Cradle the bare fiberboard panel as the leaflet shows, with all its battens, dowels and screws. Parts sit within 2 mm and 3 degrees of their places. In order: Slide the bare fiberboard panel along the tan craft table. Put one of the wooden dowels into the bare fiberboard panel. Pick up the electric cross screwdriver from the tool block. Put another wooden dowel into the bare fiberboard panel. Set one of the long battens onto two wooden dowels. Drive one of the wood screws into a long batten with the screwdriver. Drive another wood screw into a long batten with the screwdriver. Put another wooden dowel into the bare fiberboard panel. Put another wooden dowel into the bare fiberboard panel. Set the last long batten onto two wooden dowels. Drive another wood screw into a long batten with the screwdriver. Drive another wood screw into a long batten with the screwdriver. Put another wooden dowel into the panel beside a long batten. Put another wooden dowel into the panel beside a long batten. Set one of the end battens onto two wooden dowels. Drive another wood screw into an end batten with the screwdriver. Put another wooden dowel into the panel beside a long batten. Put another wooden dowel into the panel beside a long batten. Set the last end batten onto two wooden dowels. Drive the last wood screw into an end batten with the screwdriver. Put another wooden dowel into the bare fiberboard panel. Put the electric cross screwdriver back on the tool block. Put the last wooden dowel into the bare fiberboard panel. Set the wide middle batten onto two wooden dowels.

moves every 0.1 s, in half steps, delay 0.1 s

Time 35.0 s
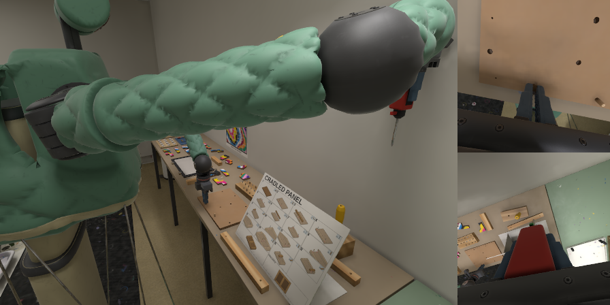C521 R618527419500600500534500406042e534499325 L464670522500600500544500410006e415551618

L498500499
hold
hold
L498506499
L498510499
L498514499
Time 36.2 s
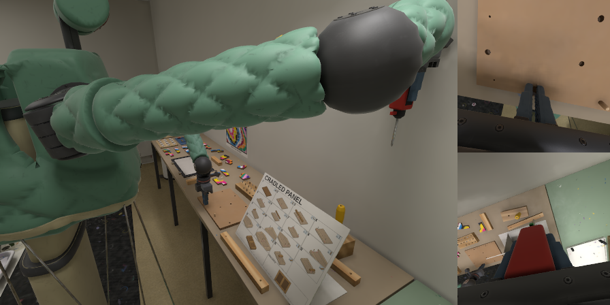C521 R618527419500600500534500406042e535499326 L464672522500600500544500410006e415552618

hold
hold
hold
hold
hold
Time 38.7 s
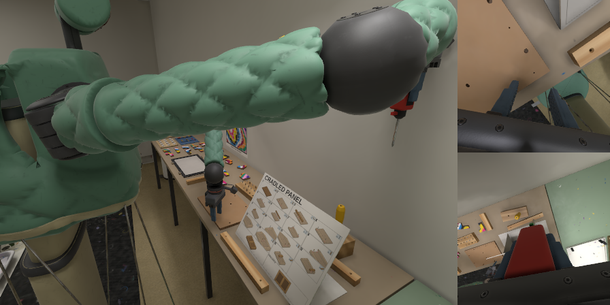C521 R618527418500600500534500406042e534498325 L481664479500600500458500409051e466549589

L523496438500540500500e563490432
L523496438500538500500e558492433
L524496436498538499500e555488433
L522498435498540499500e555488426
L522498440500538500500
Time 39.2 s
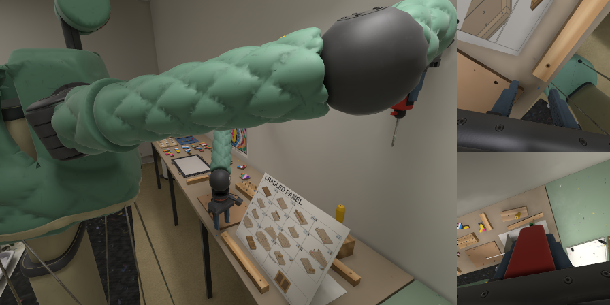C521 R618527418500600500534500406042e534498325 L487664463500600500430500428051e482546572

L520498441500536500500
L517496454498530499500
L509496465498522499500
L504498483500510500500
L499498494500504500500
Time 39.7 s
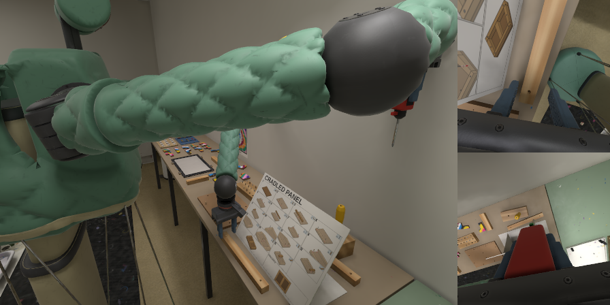C521 R618527418500600500534500406042e534498325 L493664449500600499413499451051e492544558

L497498501
hold
hold
hold
hold
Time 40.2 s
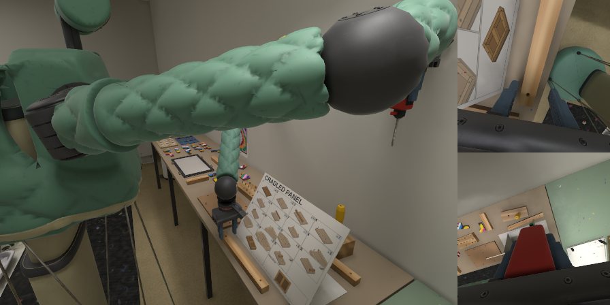C521 R618527418500600500534500406042e534498325 L493664449500600499412499453051e492544556

L496498502
hold
hold
hold
L508504488
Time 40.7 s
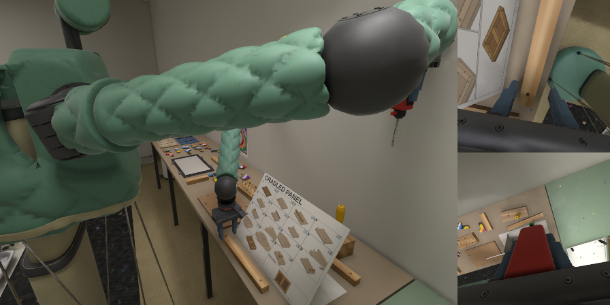C521 R618527418500600500534500406042e534498325 L493664449500600499412499453051e492544557

L516512472e515512467
L524524461501502498500
L525532459
L517536471
L505530489
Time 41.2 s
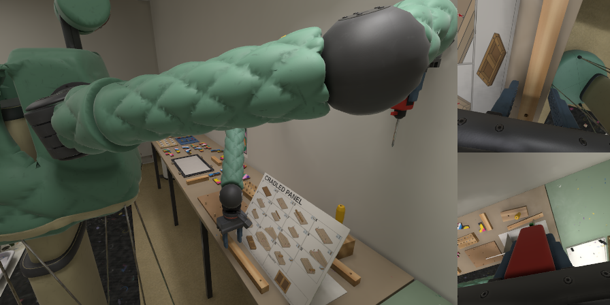C521 R618527418500600500534500406042e534498325 L498670441500600500412500453051e496547549

L499516502
hold
L496498502
hold
L498498499500500500460
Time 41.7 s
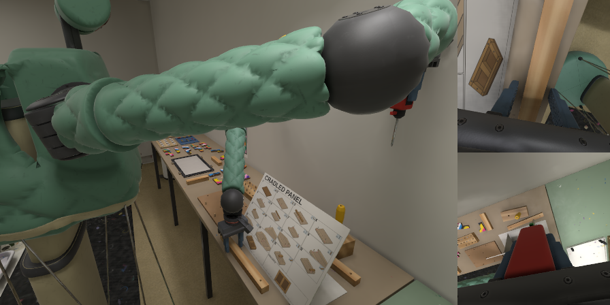C521 R618527419500600500534500406042e534498325 L498673441500600500412500453051e496551547

L500498500500500500460
L497498501500500500460
L496498502500500500460
L496498502500500500471
hold
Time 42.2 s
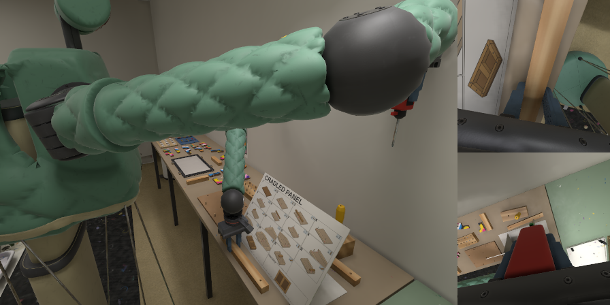C521 R618527418500600500534500406042e534498325 L499673440500600500412500453030e496551547

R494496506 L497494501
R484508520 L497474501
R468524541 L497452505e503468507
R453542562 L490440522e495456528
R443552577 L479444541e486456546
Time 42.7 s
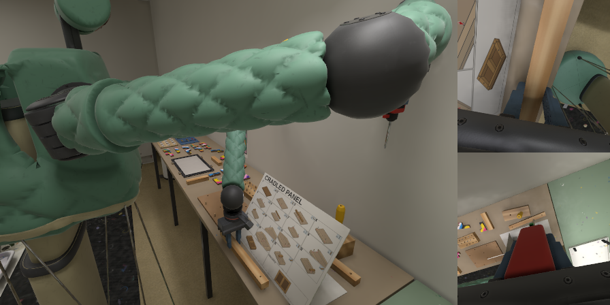C521 R614531423500600500534500406042e535499326 L498667441500600500412500453030e496548548

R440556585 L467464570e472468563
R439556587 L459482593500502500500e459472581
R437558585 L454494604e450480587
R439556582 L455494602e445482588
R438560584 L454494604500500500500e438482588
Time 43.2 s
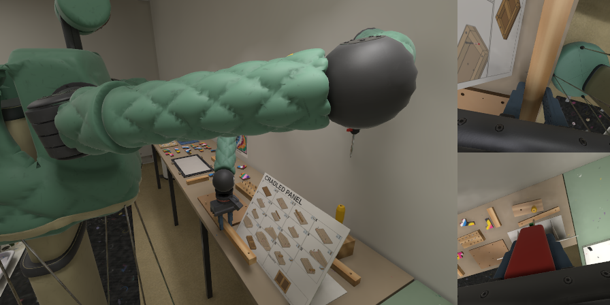C521 R599547444500600500534500406042e538505332 L490661461500600500411500454030e488539565

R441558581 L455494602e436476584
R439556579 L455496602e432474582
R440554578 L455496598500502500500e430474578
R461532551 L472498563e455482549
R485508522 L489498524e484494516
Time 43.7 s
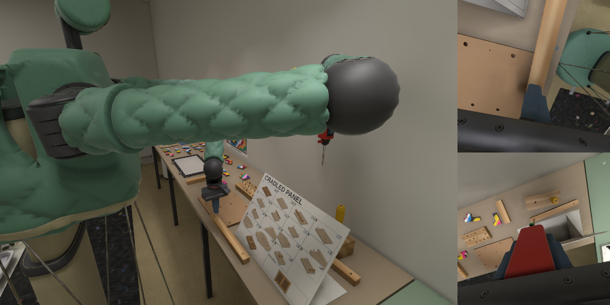C521 R585562464500600500534500406042e542511343 L479660487500600499411500455000e470533587

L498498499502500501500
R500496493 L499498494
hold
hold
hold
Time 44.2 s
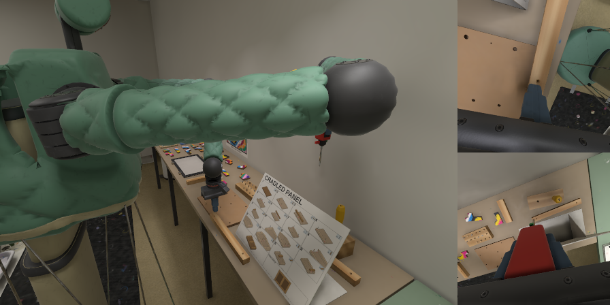C521 R585563465500600500534500406042e543511345 L478660487500600500411500455000e468532589

L504500483502500501540e506526492
L512504465503500502540e509552487
L517506454504498501540e513562480
L518506452504498501527e515562474
L518506449504498501500e526546465
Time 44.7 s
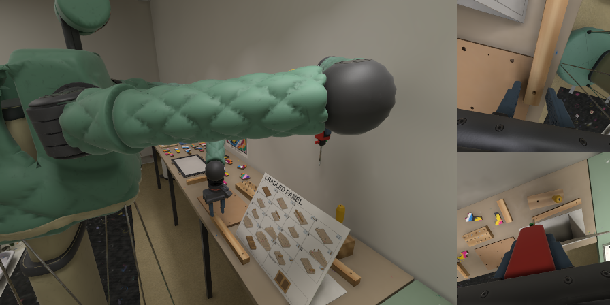C521 R585563465500600500534500406042e543511345 L481661481499600502411500454050e469540587

L515508452503498502500
L513516460503500502500
L509528470
L506532485503500499500
L501530496
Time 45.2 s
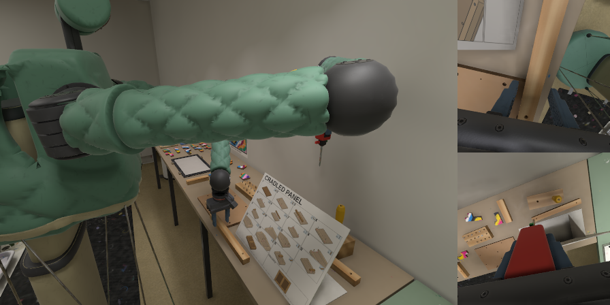C521 R585563465500600500534500406042e543511345 L485666471497600505411500454050e477549577

L496518502
hold
hold
hold
L497498501500500500460
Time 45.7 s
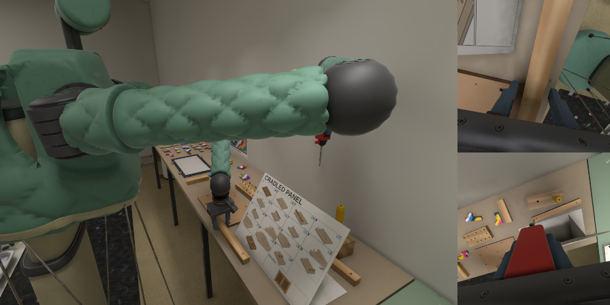C521 R585563465500600500534500406042e543511345 L485670471497600506411500454050e477552576

R497496501 L497498501500500500460
L497498501500500500460
L497498501498500499490
R495496504 L497494501498500499490
R483508518 L497474501500500500490
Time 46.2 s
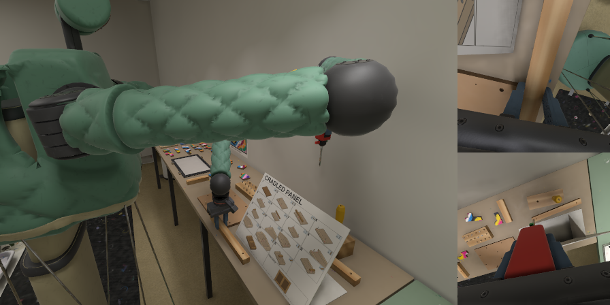C521 R585563465500600500534500406042e543511345 L485670471497600505411500454030e477553576

R470522537 L498454503
R455538559 L489446524e486458527
R448548573 L477454548498500499500e466456550
R442554582 L464470577497502498500e439464572
R439556582 L457486596497502498500e418474585
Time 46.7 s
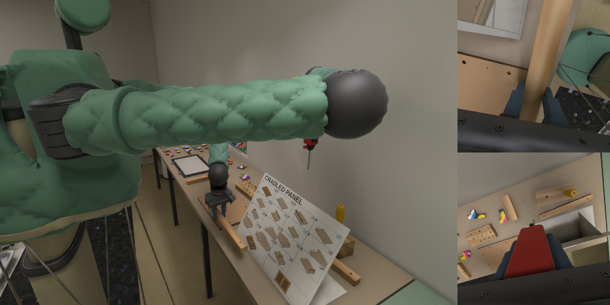C521 R576572477500600500534500406042e545515353 L483660477498600505411500454030e474545582

R438556581 L454496607497502498500e405476590
R443552577 L455498602e405474583
R443556577 L454496604497500501500e397468580
R444556576500502500500 L457496603498500499500e391470576
R444556576 L456496601497502498500e384470571
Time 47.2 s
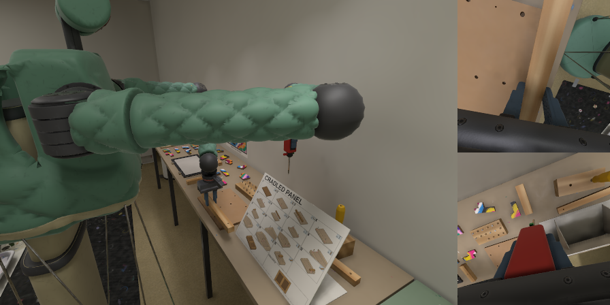C521 R561588498500600500534500406042e547522370 L472659504499600502411500455030e450538603

R445554574 L460498591
R443554573e495540586 L468508568498500499500e410498543
R443554573e493540589 L480520540e434528526
R445554574e489540591 L492518516e466530511
R445554574e484546591
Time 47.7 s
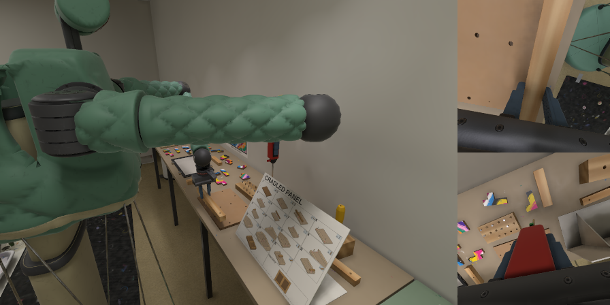C521 R547603518500600499533499406042e546530390 L464662522500600500410500456030e424537617

R445554574e481544596
R443554573e478540594
R442554574e473546593
R447548571e472542585
R462546549e475542565
